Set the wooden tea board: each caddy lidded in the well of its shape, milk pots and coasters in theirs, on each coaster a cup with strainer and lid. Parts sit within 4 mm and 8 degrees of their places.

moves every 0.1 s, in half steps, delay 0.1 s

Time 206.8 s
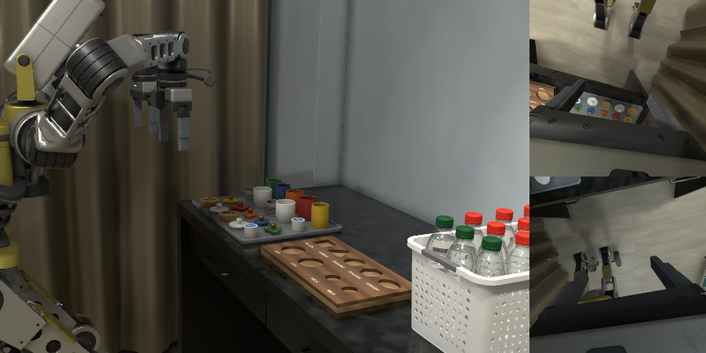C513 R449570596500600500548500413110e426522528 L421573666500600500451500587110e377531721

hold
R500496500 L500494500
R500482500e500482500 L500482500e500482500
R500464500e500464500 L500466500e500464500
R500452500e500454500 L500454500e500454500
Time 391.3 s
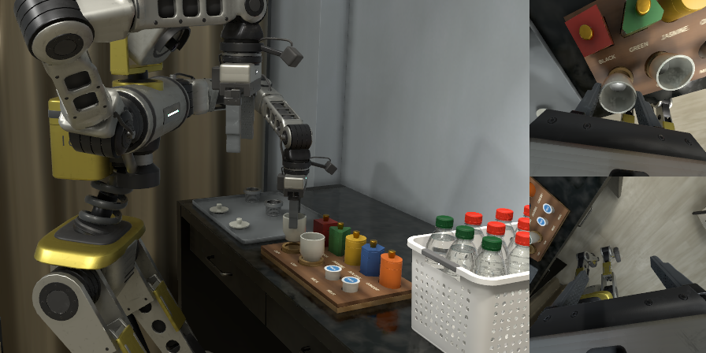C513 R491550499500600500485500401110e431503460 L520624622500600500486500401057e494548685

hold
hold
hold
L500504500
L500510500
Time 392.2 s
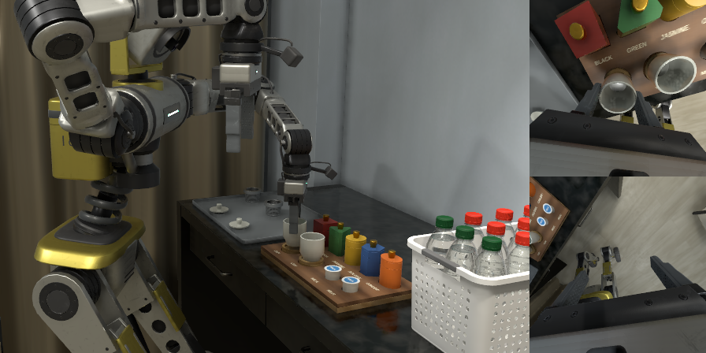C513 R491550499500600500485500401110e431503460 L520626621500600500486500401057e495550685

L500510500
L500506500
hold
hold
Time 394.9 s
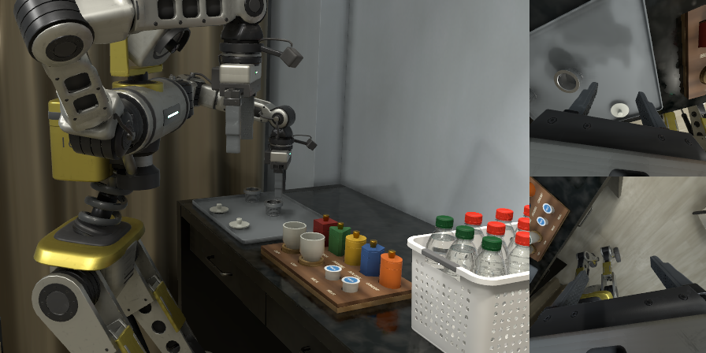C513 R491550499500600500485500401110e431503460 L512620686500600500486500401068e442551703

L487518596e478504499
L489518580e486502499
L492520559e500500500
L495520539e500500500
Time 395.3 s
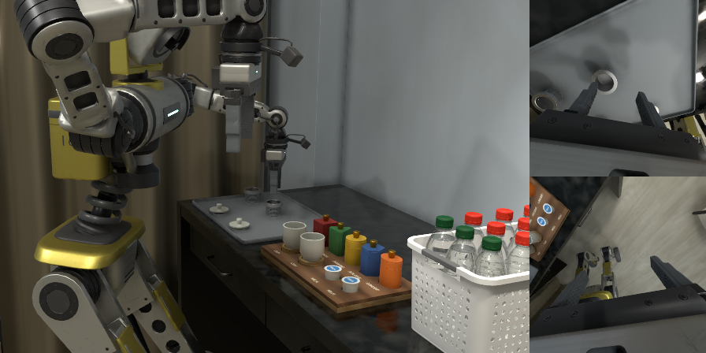C513 R491550499500600500485500401110e431503460 L509624705500600500486500401068e439551703

L498512519
hold
L500500500
L500500500
hold
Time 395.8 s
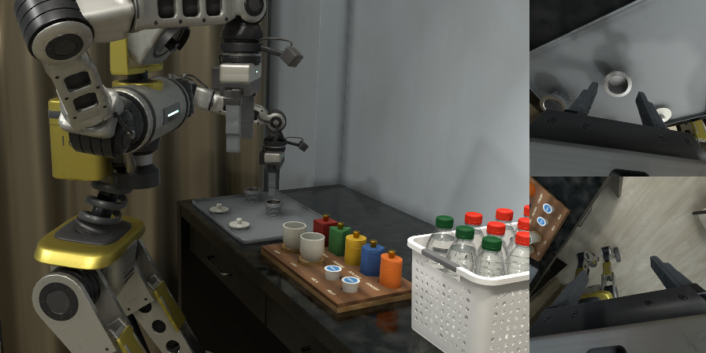C513 R491550499500600500485500401110e431503460 L509627709500600500486500401068e439551703

hold
L500510500
L500522500
L500532500
L500534500
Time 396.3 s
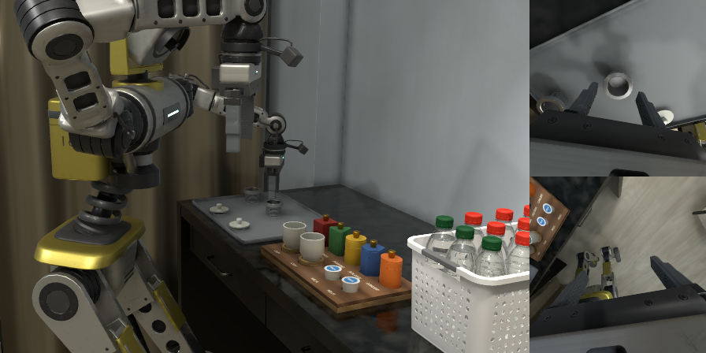C513 R491550499500600500485500401110e431503460 L509631709500600500486500401068e441551703

L500528500
L500520500
L500512500
hold
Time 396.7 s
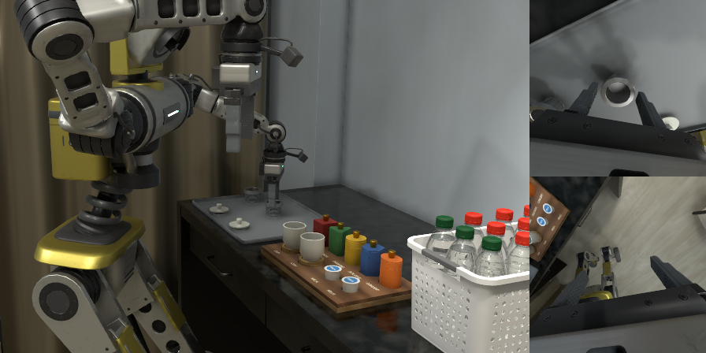C513 R491550499500600500485500401110e431503460 L509635709500600500486500401068e443551703

hold
hold
hold
L500500500500500500485
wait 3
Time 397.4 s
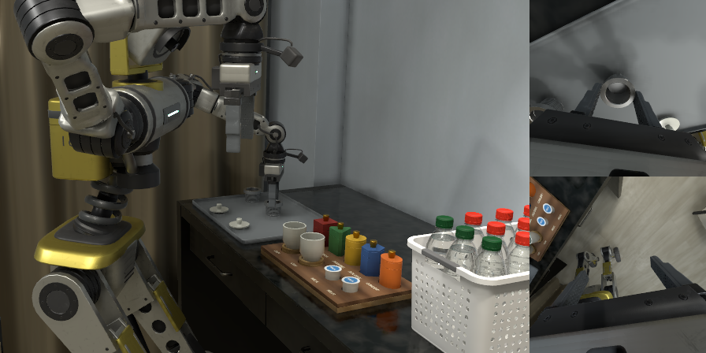C513 R491550499500600500485500401110e431503460 L509636709500600500486500401057e443551703

hold
L500500500500500500495
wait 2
L500486500
L501470496
L505456474
L510452447
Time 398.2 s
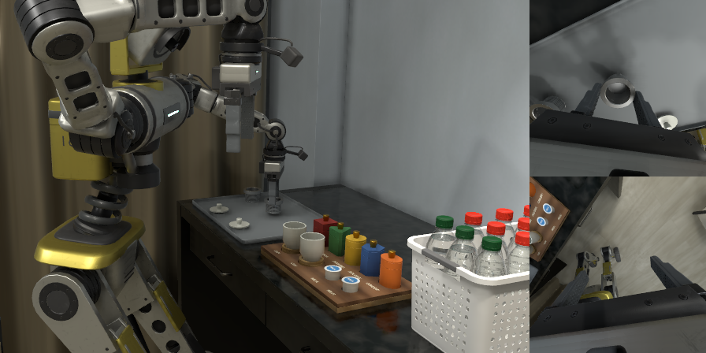C513 R491550499500600500485500401110e431503460 L509631708500600500486500401057e441550703

L515456421e506504499
L518464405e517504501
L521470397e530502500
L521474395
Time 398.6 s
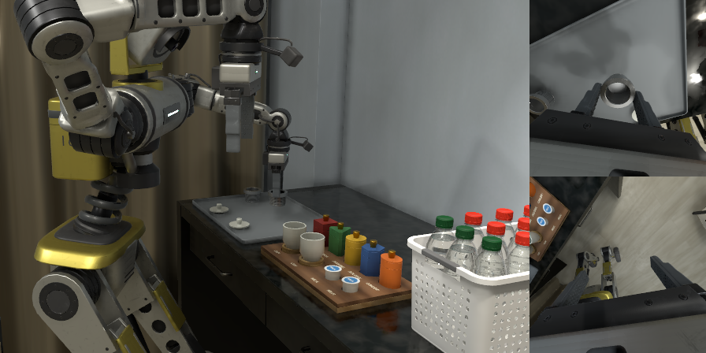C513 R491550499500600500485500401110e431502460 L512622690500600501486501401057e444551703

L520476392
L520476392
L521476395
L521476395
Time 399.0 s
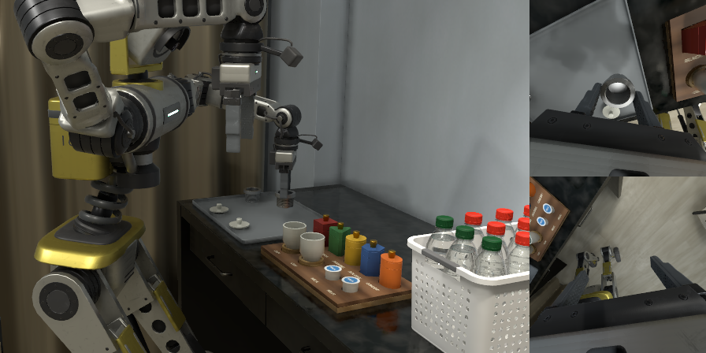C513 R491550499500600500485500401110e431503460 L517617667500600501486501401057e458549702

L519476393
L520476392
L522476393
L522476393e594480454
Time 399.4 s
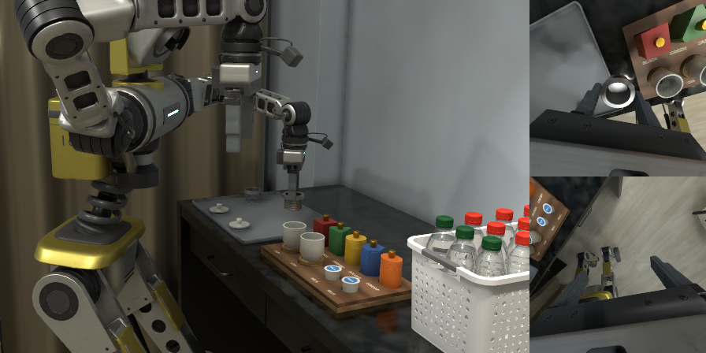C513 R491550499500600500485500401110e431502460 L522611641500600501486501401057e477546696

L521476395e591474444
L521478395e587476436
L521480395e582484430
L521486395e576488425
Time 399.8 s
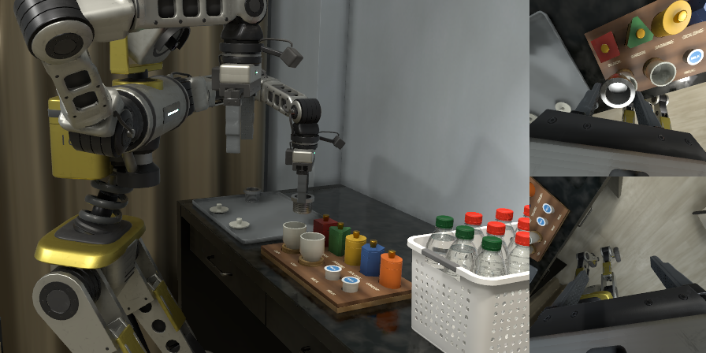C513 R491550499500600500485500401110e431502460 L526607621500600501486501401057e497542682

L518506408e562494429
L513520427
L509528456
L503530480
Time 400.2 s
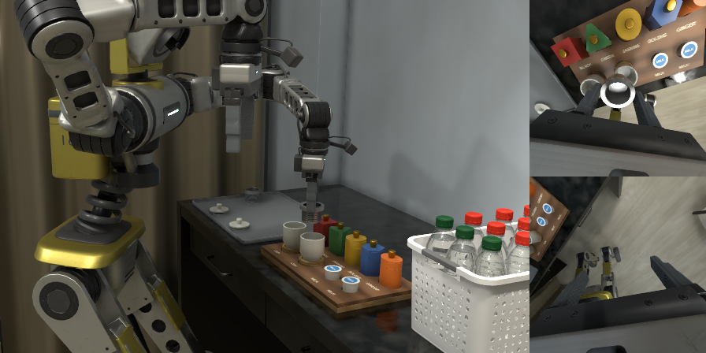C513 R491550499500600500485500401110e431502460 L530608602500600501486501401057e508542669

L502520494
hold
hold
hold
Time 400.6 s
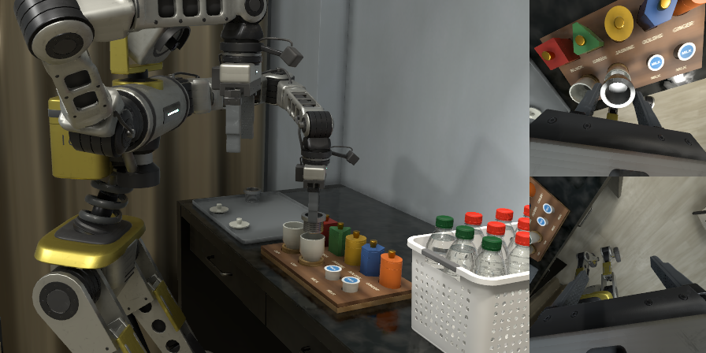C513 R491550499500600500485500401110e431502460 L530612601500600500486500401057e508543668

L500500500
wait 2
L500508500
L497514500
L497516500
L500514500
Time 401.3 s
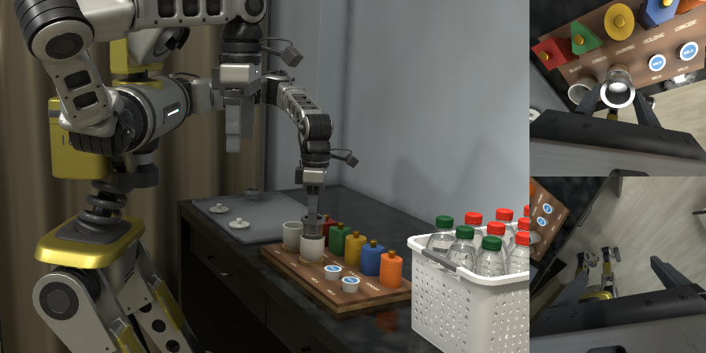C513 R491550499500600500485500401110e431502460 L530614601500600500486500401057e508544668

L500516500
L500520500
L500522500
L500522500
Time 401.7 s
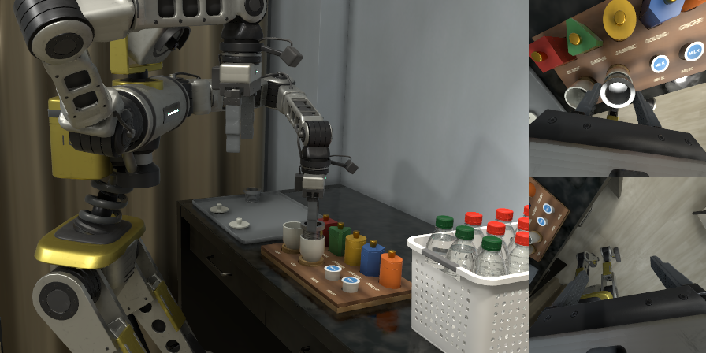C513 R491550499500600500485500401110e431502460 L530619601500600500486500401057e509546668

L500520500
L500516500
L500512500
L500508500
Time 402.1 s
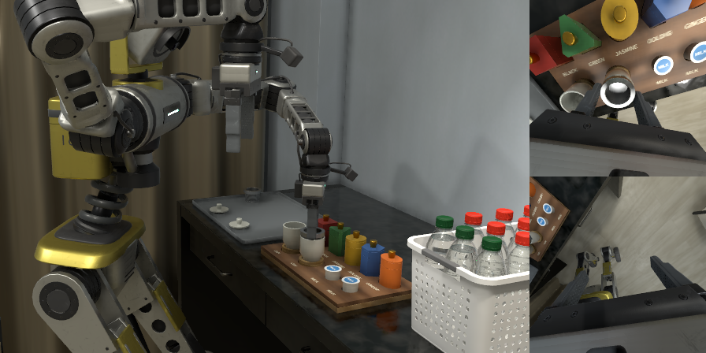C513 R491550499500600500485500401110e431502460 L530622601500600500486500401057e509548667

L500504500
L500502500
hold
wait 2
L500500500500500500511
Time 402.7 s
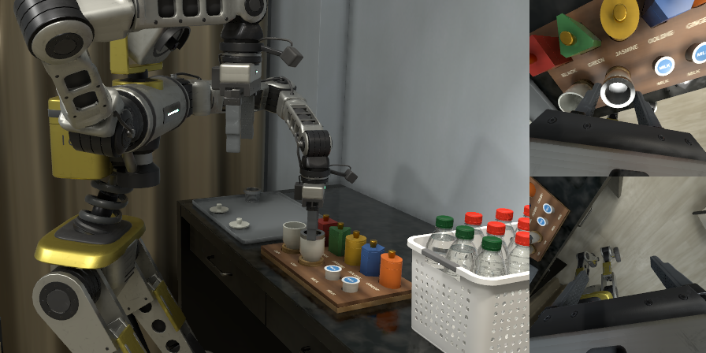C513 R491550499500600500485500401110e431502460 L530623601500600500486500401057e509548667

hold
hold
hold
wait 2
L499480504
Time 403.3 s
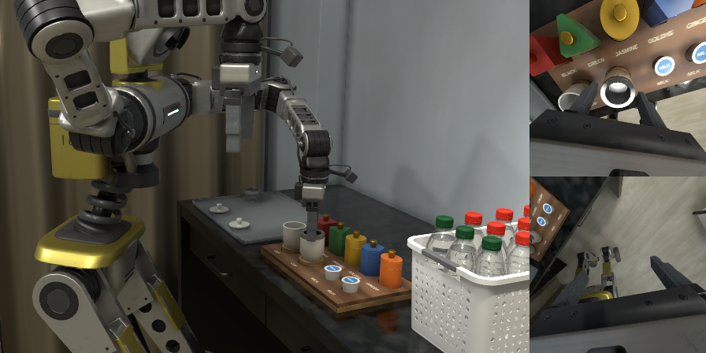C513 R491550499500600500485500401110e431502460 L530623601500600500486500401068e509548667

L497462510
L490462535
L484472563
L478484587e440486575
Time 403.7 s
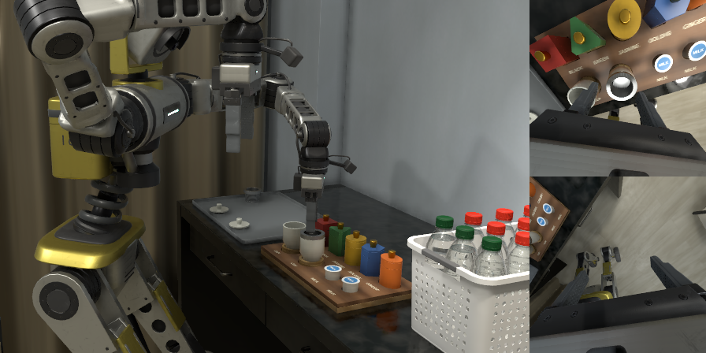C513 R491550499500600500485500401110e431502460 L528616607500600500486500401068e504545675

L475496597
L473504600
L472506602
L473506603
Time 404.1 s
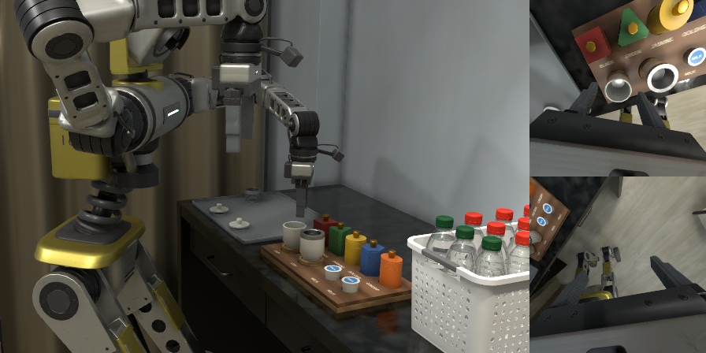C513 R491550499500600500485500401110e431502460 L523615628500600500486500401068e486546691

L473508603
L473508603
L473508603
L473508603
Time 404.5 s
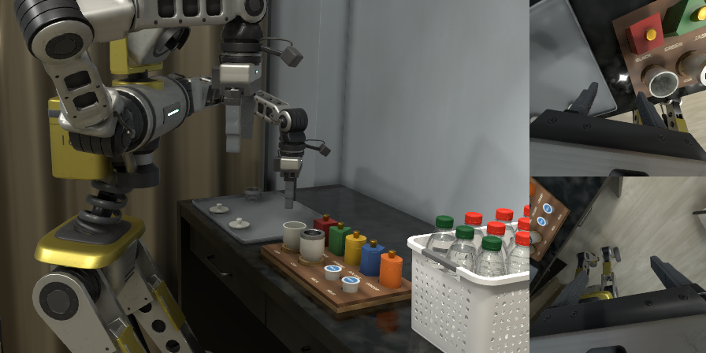C513 R491550499500600500485500401110e431502460 L517617650500600500486500401068e464548701

L473508603
L473506603e413512508
L473506603e422516503
L475508602e429510501
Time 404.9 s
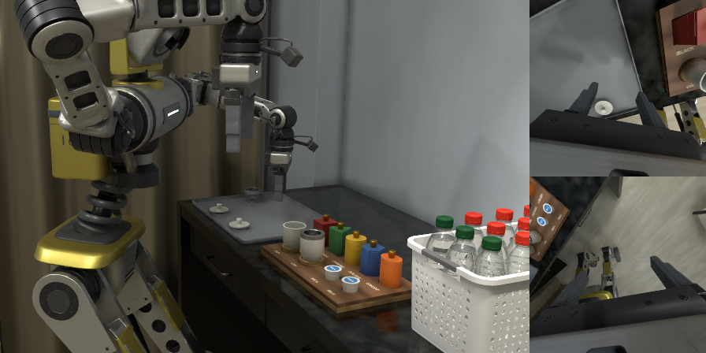C513 R491550499500600500485500401110e431503460 L511618672500600500486500401068e445551703

L475508602e442508496
L475506602e451506495
L475506602e461502495
L473508603e466506494
